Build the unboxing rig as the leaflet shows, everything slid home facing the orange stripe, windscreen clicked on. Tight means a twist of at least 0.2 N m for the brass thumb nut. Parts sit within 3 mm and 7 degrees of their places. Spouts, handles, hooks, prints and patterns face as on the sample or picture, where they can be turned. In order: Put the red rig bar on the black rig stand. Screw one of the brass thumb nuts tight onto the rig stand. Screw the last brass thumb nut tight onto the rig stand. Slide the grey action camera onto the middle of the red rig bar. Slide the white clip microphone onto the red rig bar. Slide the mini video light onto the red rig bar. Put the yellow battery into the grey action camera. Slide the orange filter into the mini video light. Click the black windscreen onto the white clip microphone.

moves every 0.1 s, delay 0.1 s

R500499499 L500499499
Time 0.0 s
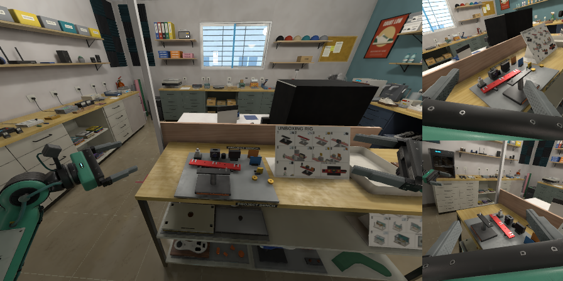C530 R589553323422507562558471576110e628636255 L428572344568507573566537434110e367637247 E495530

R500498499 L500498499
R500495499e500496500 L499495499e500496500
R499490498e499491500 L499491498e501491500
R499486498e499487500 L500486498e501487500
R500483498e499483500 L500482498e501483500
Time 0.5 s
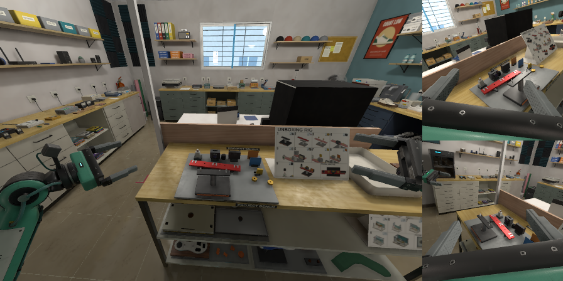C530 R589553323422507562558471576110e628635255 L428572344568507573566537434110e367637247 E495530

R500479499e500480500 L500479499e500480501
R500475499e503477501 L500476499e499478503
R499473499e504475502 L499473499e498476504
R499475499e502476502 L499474499e499477503
R500478498e500479501 L500478499e500479501
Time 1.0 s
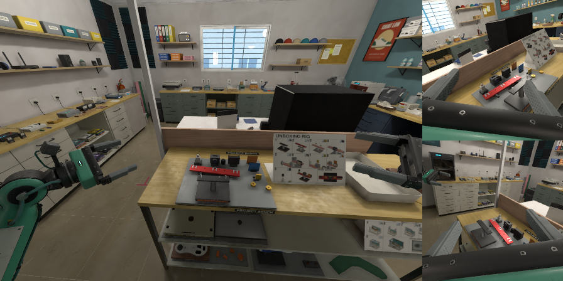C530 R589552323422507562558471576110e629634256 L428571344568507573566537434110e367636248 E495530

R500479498e500480500 L500480499e500480500
R500480499e499481499 L500481498e501481499
R499480499e499480500 L500480498e501480500
R499478498e500479500 L499478499e500479501
R500477498e501478501 L499477499e500479502
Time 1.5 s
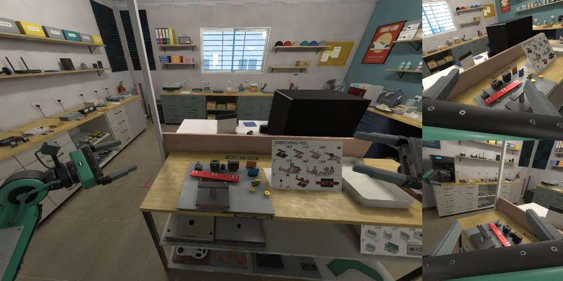C530 R589552323422507562558471576110e629634255 L428571344568507573566537434110e367636248 E495530

R500479499e500480500 L500479498e500480501
R500480499e499481500 L500480498e501481500
R500479498e500480500 L500479499e500480500
R499479498e500480500 L499479499e500480500
R499479499e500480500 L499479499e500480501
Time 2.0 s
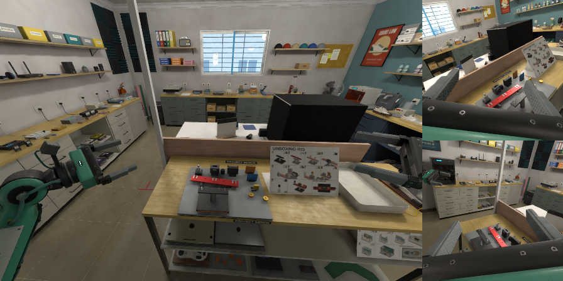C530 R589552323422507562558471576110e629634255 L428571344568507573566537434110e367636248 E495530

R500480499e499481500 L500480499e501481500
R500479499e499480500 L500479498e501480500
R500479498e500480500 L500479498e500480500
R499479498e500480500 L499479498e500480501
R499479498e500480500 L499480499e500480501
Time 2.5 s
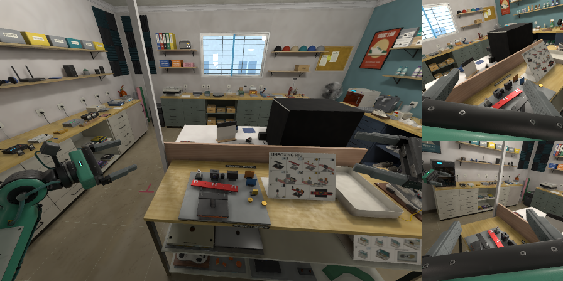C530 R589552323422507562558471576110e629634255 L428571344568507573566537434110e367636248 E495530

R500479499e500480500 L500479499e500480501
R500479499e500480500 L500479499e500480501
R500479498e500480500 L500479498e500480501
R499479498e500480500 L499480498e500480500
R499480498e500480500 L499480498e501480500
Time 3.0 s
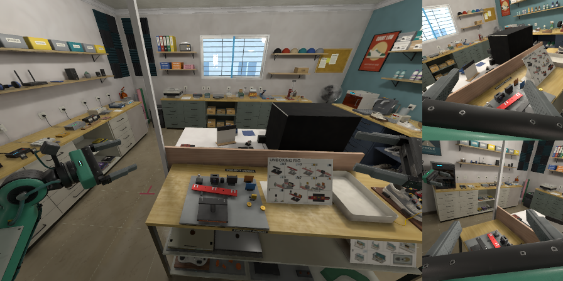C530 R589552323422507562558471576110e629634255 L428571344568507573566537434110e367636248 E495530

R499481499e498482500 L500481499e501481500
R500484499e496484499 L500484499e503483498
R500489498e496489498 L499489499e502488497
R500494498e498494499 L499494498e501494499
L500497498
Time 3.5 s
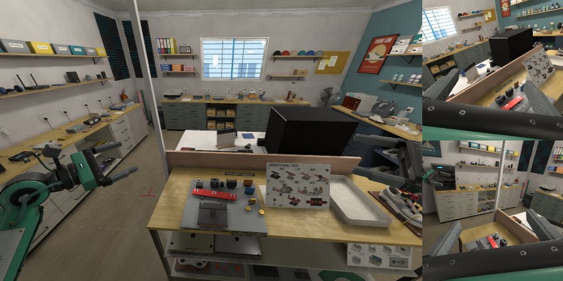C530 R589554323422507562558471576110e628636255 L428573344568507573566537434110e367638246 E495530

hold
hold
hold
hold
B502499499
B509497497
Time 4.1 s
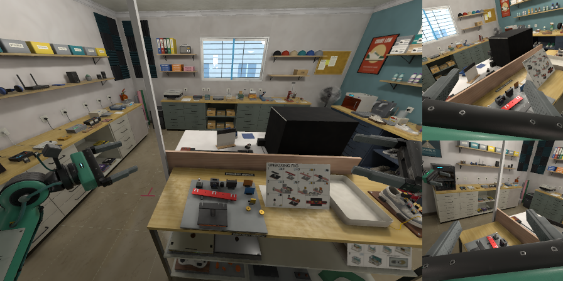C530 R589554323422507562558471576110e628636255 L428572344568507573566537434110e368637247 E495530

B519493493
B530489489
B540486485
B548483482
B552481480
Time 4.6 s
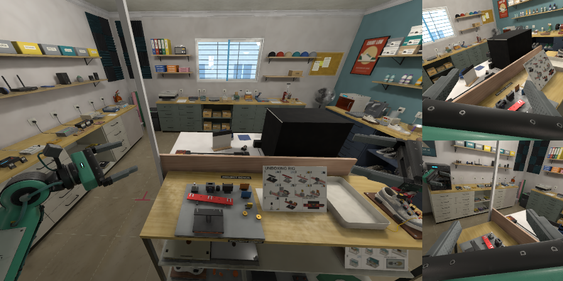C530 R589553323422507562558471576110e629636258 L428572345568507573566537434110e369638252 E495530

B554480480
B554480480
B552481480
B548483482
B541485485
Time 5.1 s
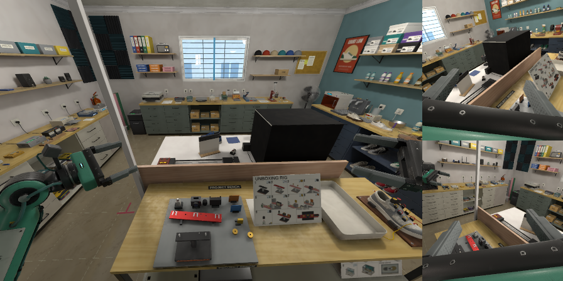C530 R589554322422507562558471576110e629636256 L428572344568507573566537434110e368637249 E495530

B532488488
B522492491
B510497496
hold
hold
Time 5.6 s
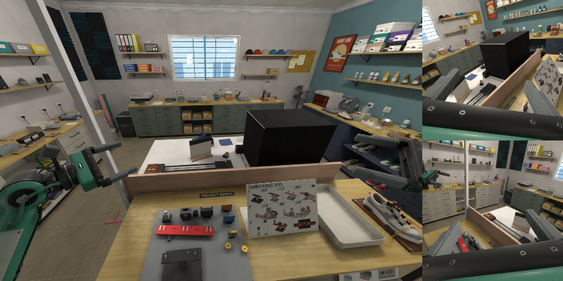C530 R589554321422507562558471576110e627636253 L428572343568508573566537434110e366637244 E495530

hold
hold
hold
hold
hold
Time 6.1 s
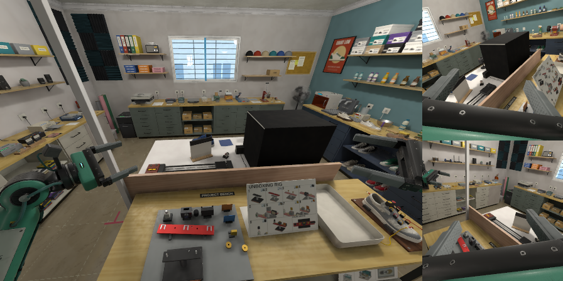C530 R589554323422507562558471576110e628636254 L428573344568507573566537434110e367637247 E495530

hold
hold
hold
E504512
E512535
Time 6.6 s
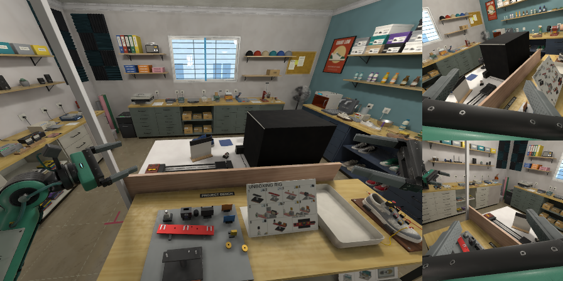C530 R589553323422507562558471576110e628636255 L428572344568507573566537434110e367637247 E495530

E521559
E524567
E518553
hold
hold
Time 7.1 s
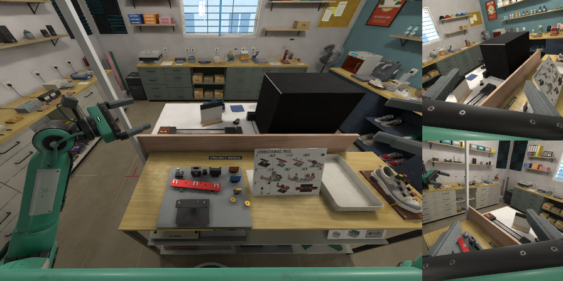C546 R598547315428507569565471571110e630629244 L440566352575507566559537428110e370631261 E501546

hold
hold
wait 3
R499499499
R496497500499499503500
R492495501498497507500
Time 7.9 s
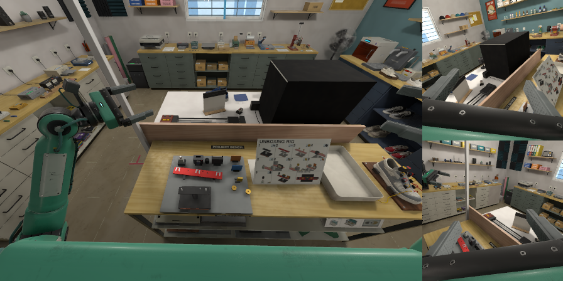C547 R598546315428506569565473571110e630628244 L441565353575507565559537428110e370630262 E501547

R488492502497494511500e498501504
R484489503495492515500e498501504
R480486504493490519500e497502506
R478484505491488523500e495503508
R476482506487486527500e494504509
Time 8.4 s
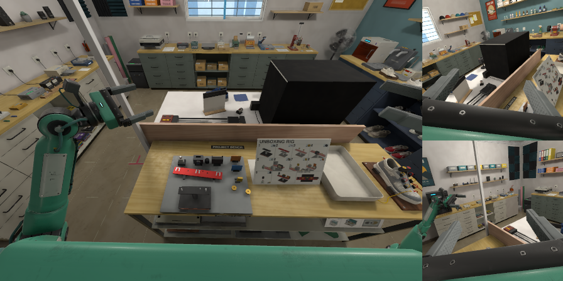C547 R589540318418488556557501582110e629629246 L441565353575507565559537428110e370630262 E501547

R476480507484483531500e494504510
R478478509481480534500e493504512
R480477512477478536500e492504513
R482478516472475538500e491504514
R484481521468472539500e490504515
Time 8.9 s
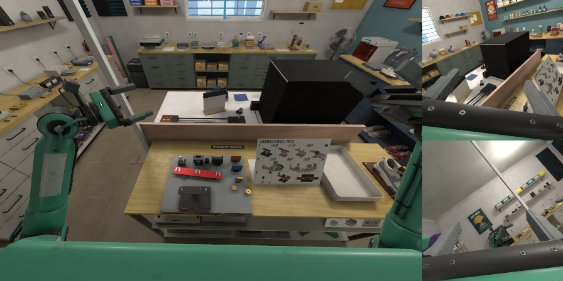C547 R577528325420452536501558581110e625631253 L441565353575507565559537428110e370630262 E501547

R486486528465470540500e489504515
R486493536462468541500e489504516
R483503545458466541500e488504516
R479514552454465541500e488503517
R472527557451465541500
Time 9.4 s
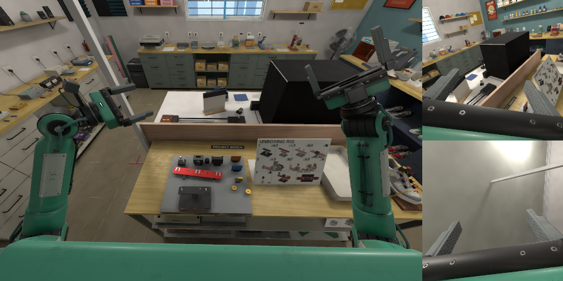C547 R568527348448426542418557500110e619633262 L441565352575507565559537428110e370630262 E501547

R464543559448466540500
R454558557446467539500
R444572550445470537500e488500517
R437584540443473535500e490498517
R441586529443478534500e489499515
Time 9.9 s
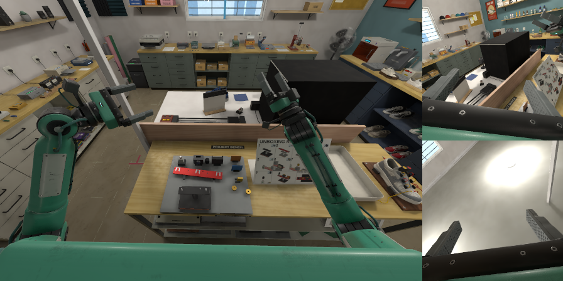C547 R540561377458458580435453441110e612634270 L441565352575507565559537428110e371630262 E501547

R452580521446482535500e485502514
R460572515450486537500e484503513
R462568509451490536500e482504512
R461568504450493533500e479504513
R459576502447496528500e474504515
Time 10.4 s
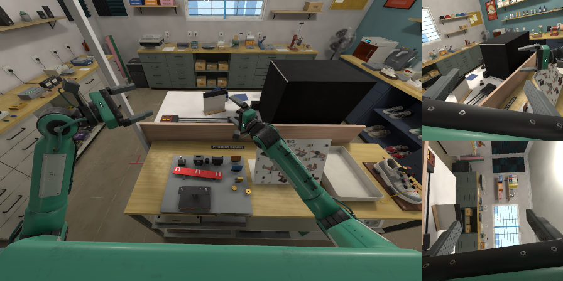C547 R515603385447510584500401512110e601637276 L441565352575507565559537428110e371630262 E501547

R459581500447499520500e468504517
R461576494451499512500
R463566485456498508500
R466554477461497505500
R468543473464497504500
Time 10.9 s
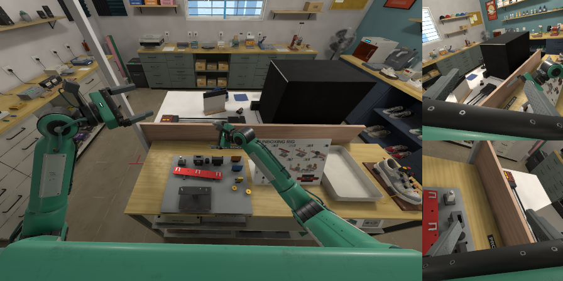C547 R494643380436559549520451585110e584640283 L441565352575507565559537428110e371630261 E501547

R472532472469497503500
R476525473474496502500
R483518476480496501500
R489512482485497500500
R494508487490498499500
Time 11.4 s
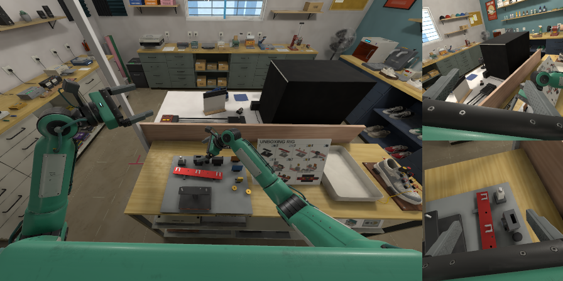C547 R481656368432572514515495599110e573640287 L441565352575507565559537428110e371630261 E501547

R497504491494498499500
hold
hold
hold
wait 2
R502498498
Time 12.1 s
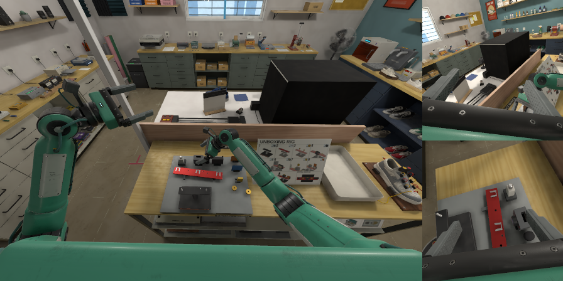C547 R480657366433573509513500599110e572640288 L441565352575507565559537428110e371630262 E501547

R503498498
hold
R501499499
hold
R501500499500500501460
R501504499
